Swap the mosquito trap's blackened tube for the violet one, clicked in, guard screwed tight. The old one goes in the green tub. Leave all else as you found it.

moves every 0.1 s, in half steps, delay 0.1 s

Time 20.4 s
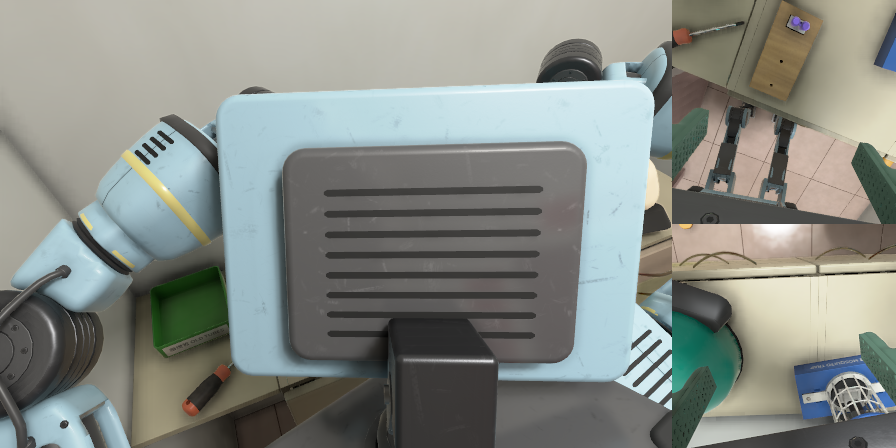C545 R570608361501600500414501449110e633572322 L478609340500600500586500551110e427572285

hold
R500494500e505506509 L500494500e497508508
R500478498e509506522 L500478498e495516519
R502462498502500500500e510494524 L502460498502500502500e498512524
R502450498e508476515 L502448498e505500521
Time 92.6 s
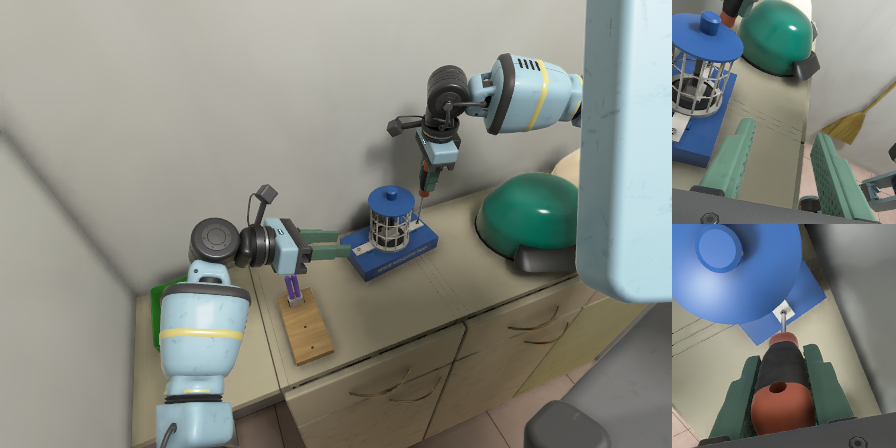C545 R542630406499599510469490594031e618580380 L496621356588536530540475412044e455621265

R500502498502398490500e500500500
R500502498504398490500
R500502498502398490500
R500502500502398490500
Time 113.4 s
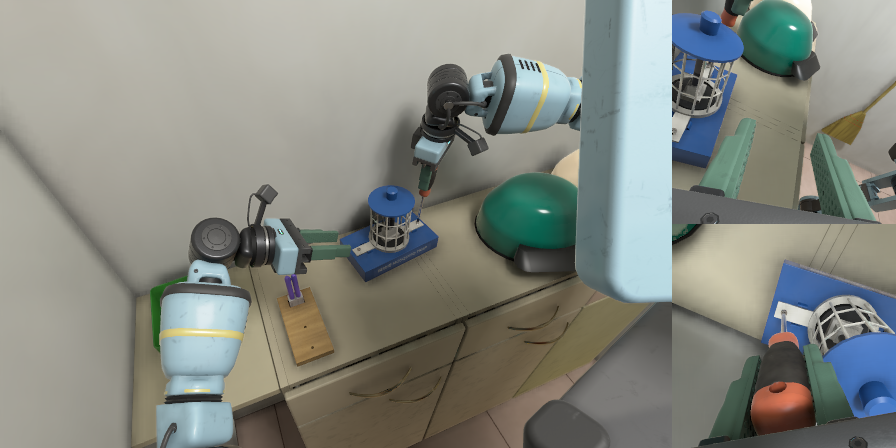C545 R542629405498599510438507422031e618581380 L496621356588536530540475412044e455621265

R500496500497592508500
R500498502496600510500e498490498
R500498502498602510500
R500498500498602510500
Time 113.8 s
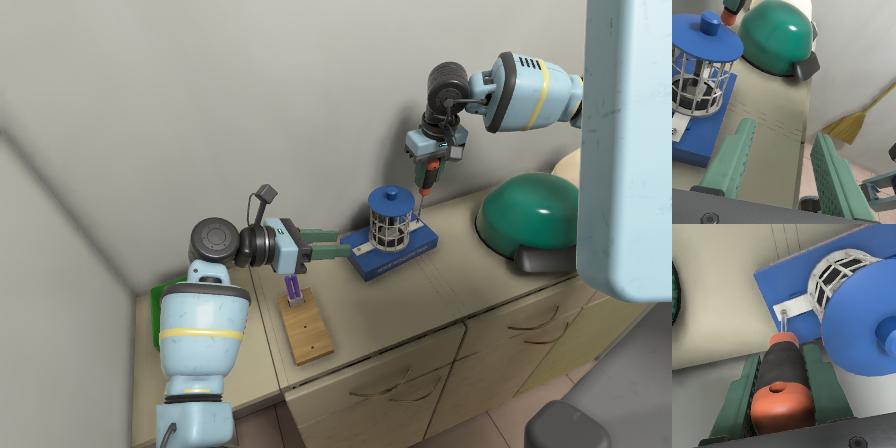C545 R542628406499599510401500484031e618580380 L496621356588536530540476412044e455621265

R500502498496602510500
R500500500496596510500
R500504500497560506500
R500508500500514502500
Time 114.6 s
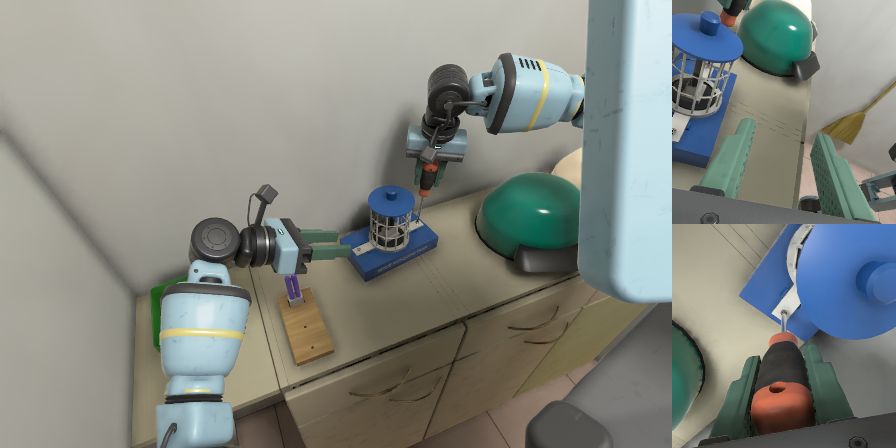C545 R542629405498599511400498508031e618580380 L496622356588536530540475412044e455621265

R500502500502398490500
R500502498502398490500
R500502498502396490500
R500502500502404490500
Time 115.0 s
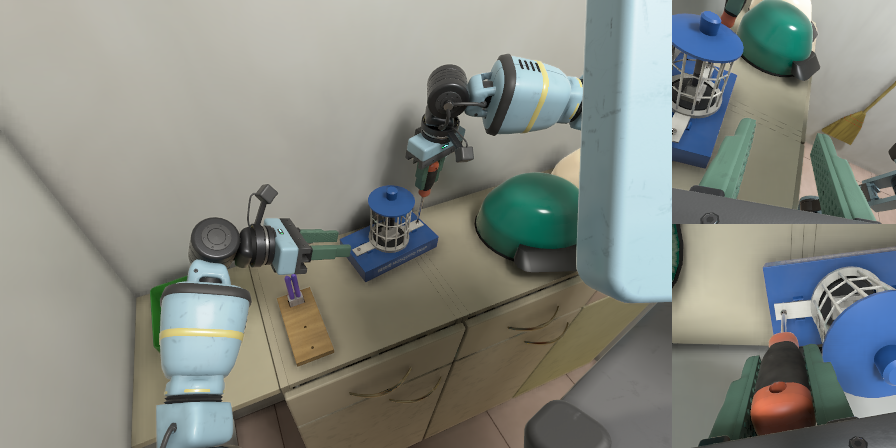C545 R542629405499599511424506436031e618581380 L496621356588536530540476412044e455621265

R500502500501440494500
hold
hold
R500502500498500500500
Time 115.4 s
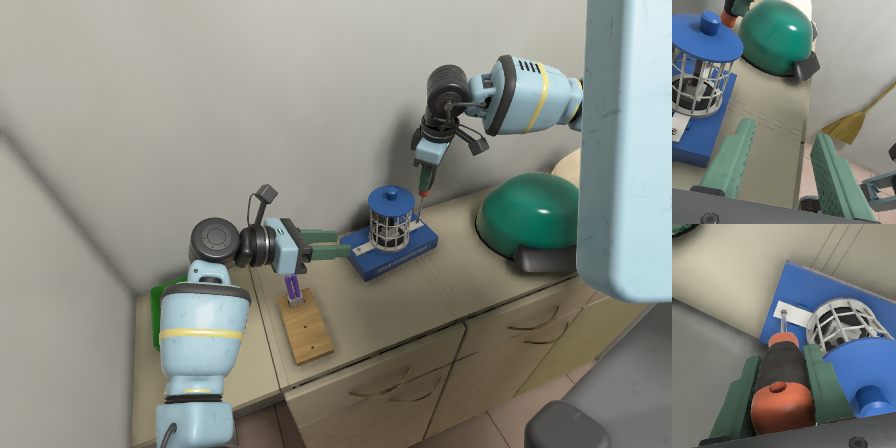C545 R542629405499599511452509413031e618582380 L496621356588536530540475412044e455621265

hold
hold
R500500500498504500500
R500494498498508502500
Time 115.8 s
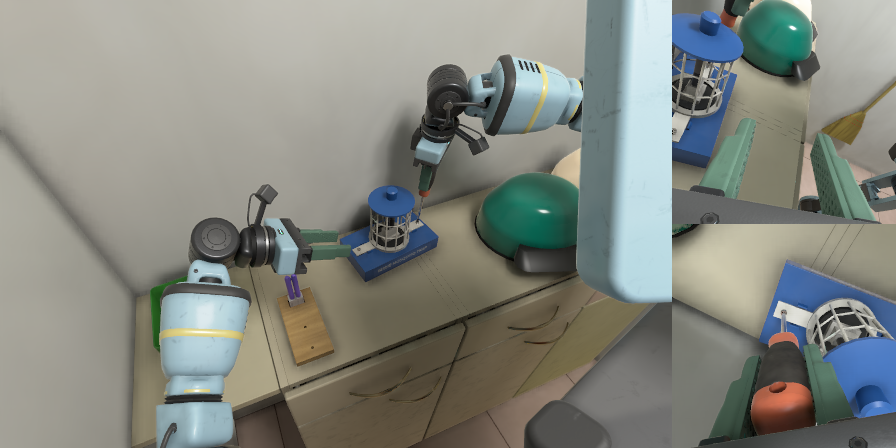C545 R542629405499599510452509413031e617582380 L496621356588536530540475412044e455621265

R501486496498516502500
R500476488495524503500
R497472471491542507500
R494470452488558508500e507480497
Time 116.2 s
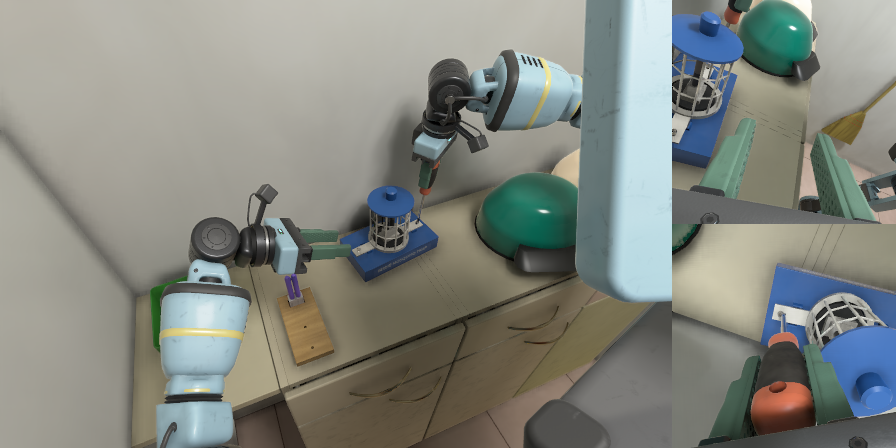C545 R542626403498600508439505421031e618581380 L496621356588536530540475412044e455621265

R487472435482572509500e511480496
R480474424476580510500
R471482422472584508500
R460488424471586503500
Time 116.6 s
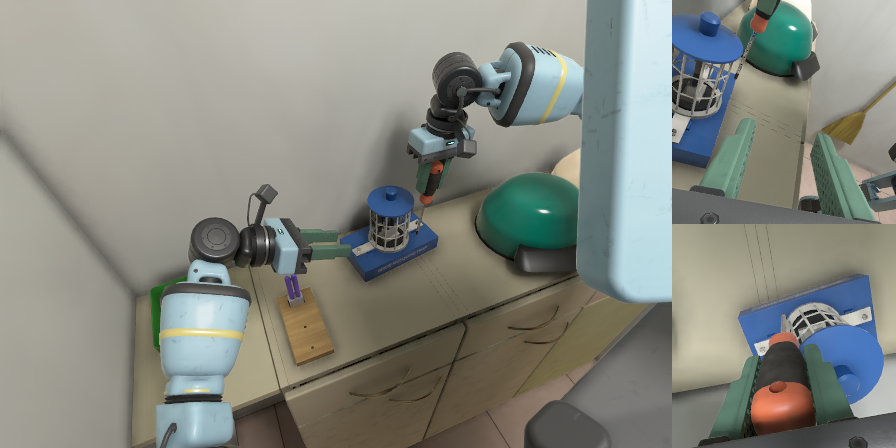C545 R539620389492600497406491466031e619577380 L496621356588536530540476412044e455621265

R449494427470586499500
R443496432470584497500e465492490 L500500500
R439496439468584495500 L509500497
R436496445467582492500 L517498497
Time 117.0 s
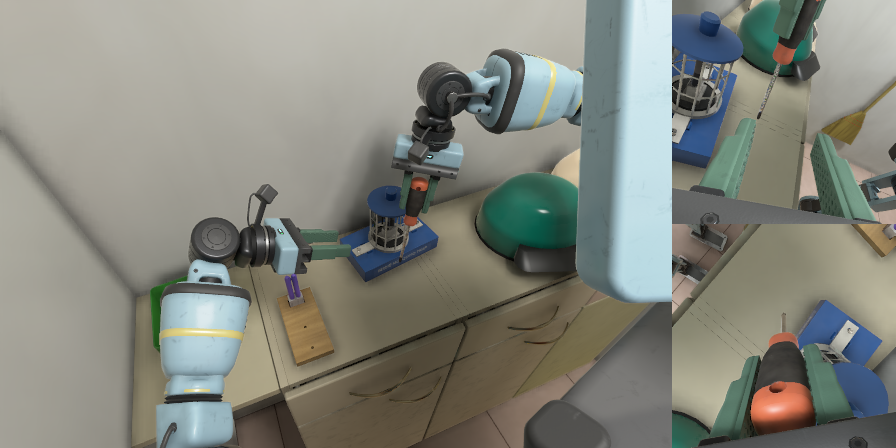C545 R526619371485597481408494539031e611576377 L497621356588536530540475412044e455621265

R432498448465582488500 L517498497
R428498456464580486500 L512498498
R435498467468570486500
R447498477474554487500
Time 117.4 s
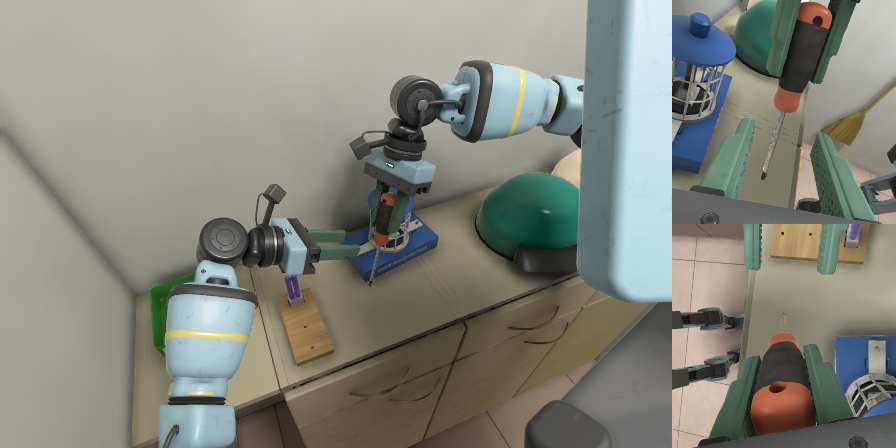C545 R513619362480593469441514580031e602577375 L499621355588536530540475412044e455622264

R470496487485530493500
hold
R502500500500502500500
hold
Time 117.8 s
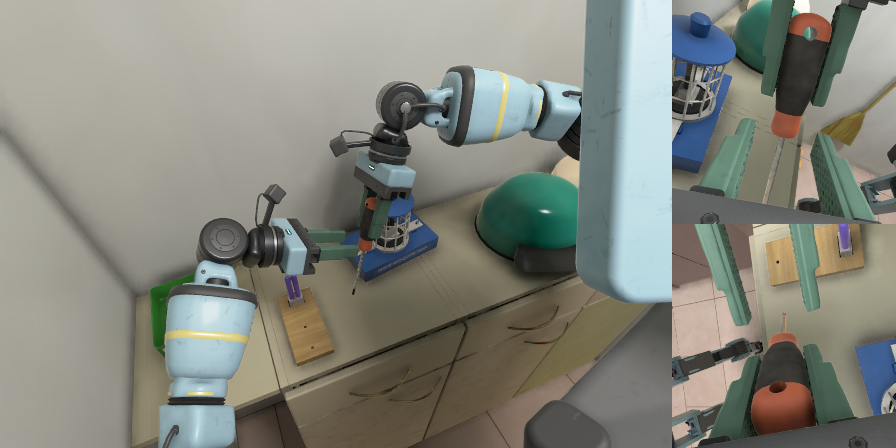C545 R507619360477591465459524588031e596578372 L499621355588536530540475412044e455622264

hold
R500498500 L512504502
L524508504
L531512509e502504502
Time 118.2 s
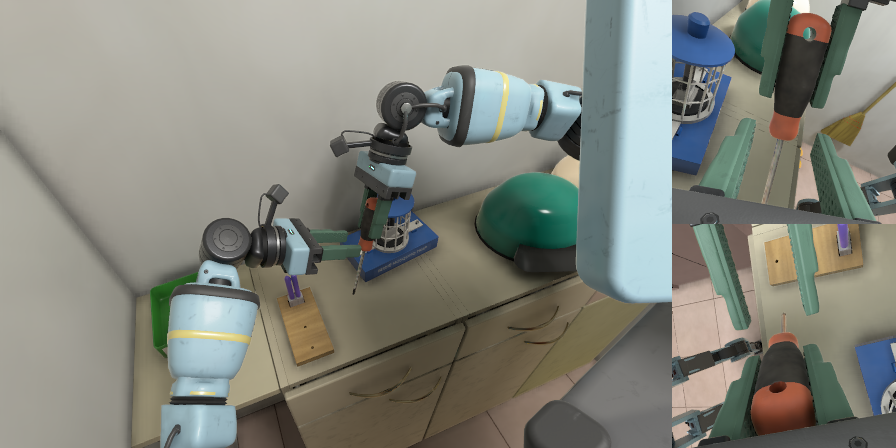C545 R507619360477591465459523588031e596578372 L502622356588536530540475412044e455623265

Re502492498 L531514511
L523510508
L515504505
hold
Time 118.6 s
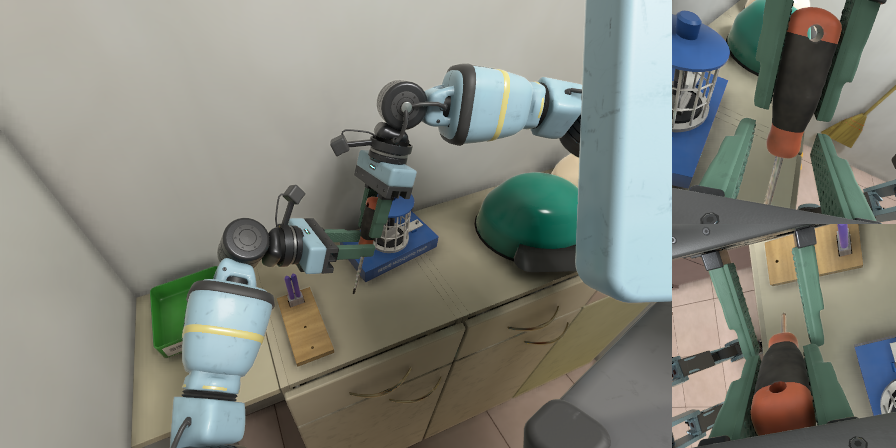C545 R507619360477591465459523588031e597577372 L507624358588536530540476412044e456623266

hold
L500500500500498498460
L500500498500498500460
L500500498500500500466
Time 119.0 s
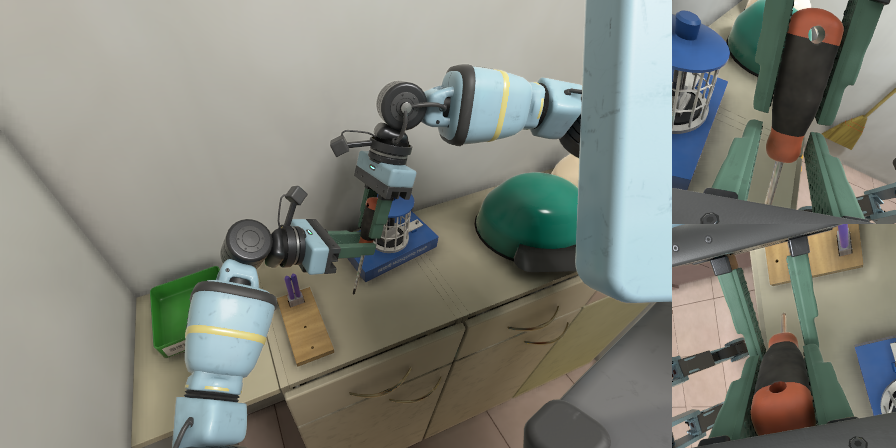C545 R507619360477591465458523588031e596577372 L507624358588535531541475412025e456623265

L500500500
R500500500500500500515
hold
hold
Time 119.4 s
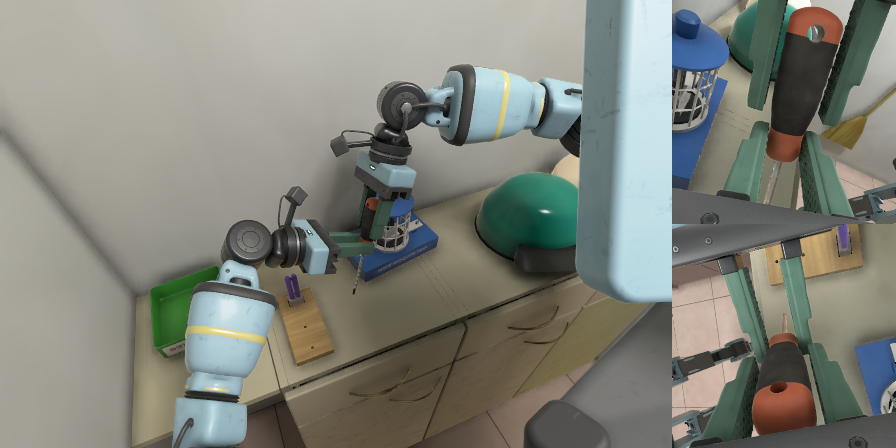C545 R507619360477591465459523588045e596577372 L507624358588535531541475412025e456623266

hold
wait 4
R500502500
hold
hold
